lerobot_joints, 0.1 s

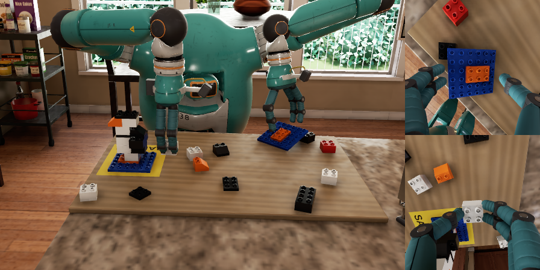R joints 122 43 -79 72 104 -95 64, 569 -63 99, 1 -1 -100, 99 -13 1, 25, tips 0 -21 144, 12 22 146, -12 22 146. L joints 143 84 -106 141 -79 79 32, 361 224 68, 17 13 -98, 66 -75 1, 86, tips 0 52 145, 12 -51 146, -12 -50 147. Torso joints 420. Base. Camera 1361 -25 438, -93 3 -38, 3 100 1
{"right_j1.pos": 121.9, "right_j2.pos": 42.9, "right_j3.pos": -78.9, "right_j4.pos": 72.4, "right_j5.pos": 103.8, "right_j6.pos": -94.9, "right_j7.pos": 63.9, "right_grip.pos": 20, "right_thumb_x.pos": 0.0, "right_thumb_y.pos": -20.8, "right_thumb_z.pos": 144.4, "right_index_x.pos": 11.5, "right_index_y.pos": 21.7, "right_index_z.pos": 146.0, "right_middle_x.pos": -11.5, "right_middle_y.pos": 21.7, "right_middle_z.pos": 146.1, "left_j1.pos": 142.9, "left_j2.pos": 84.1, "left_j3.pos": -105.7, "left_j4.pos": 140.8, "left_j5.pos": -79.3, "left_j6.pos": 79.4, "left_j7.pos": 31.9, "left_grip.pos": 68, "left_thumb_x.pos": 0.0, "left_thumb_y.pos": 52.0, "left_thumb_z.pos": 145.3, "left_index_x.pos": 11.5, "left_index_y.pos": -51.1, "left_index_z.pos": 146.5, "left_middle_x.pos": -11.5, "left_middle_y.pos": -50.1, "left_middle_z.pos": 146.9, "t1.pos": 419.9, "forward.pos": 0.0, "left.pos": 0.0, "turn_left.pos": 0.0}

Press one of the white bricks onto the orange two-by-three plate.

{"right_j1.pos": 121.9, "right_j2.pos": 42.9, "right_j3.pos": -78.9, "right_j4.pos": 72.4, "right_j5.pos": 103.8, "right_j6.pos": -94.9, "right_j7.pos": 63.9, "right_grip.pos": 8, "right_thumb_x.pos": 0.0, "right_thumb_y.pos": 2.2, "right_thumb_z.pos": 134.5, "right_index_x.pos": 11.5, "right_index_y.pos": 2.7, "right_index_z.pos": 139.0, "right_middle_x.pos": -11.5, "right_middle_y.pos": 1.8, "right_middle_z.pos": 139.0, "left_j1.pos": 142.5, "left_j2.pos": 84.3, "left_j3.pos": -105.6, "left_j4.pos": 139.9, "left_j5.pos": -78.1, "left_j6.pos": 79.0, "left_j7.pos": 30.9, "left_grip.pos": 75, "left_thumb_x.pos": 0.0, "left_thumb_y.pos": 58.0, "left_thumb_z.pos": 145.3, "left_index_x.pos": 11.5, "left_index_y.pos": -57.1, "left_index_z.pos": 146.5, "left_middle_x.pos": -11.5, "left_middle_y.pos": -57.2, "left_middle_z.pos": 146.9, "t1.pos": 419.9, "forward.pos": -0.1, "left.pos": 0.0, "turn_left.pos": 0.0}
